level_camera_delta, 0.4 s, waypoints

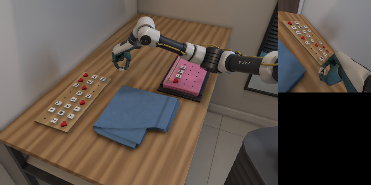R -80 610 894, -1 100 0, -99 -1 12, 10, tips 15 28 125, 15 62 125, 6 45 63, -10 42 56, -22 42 51. Base. Camera 710, 0 65 76, 100 0 0

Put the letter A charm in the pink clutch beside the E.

R499501499499501500490t501510498i502491498m500500500r500500500l501499500 B403539383
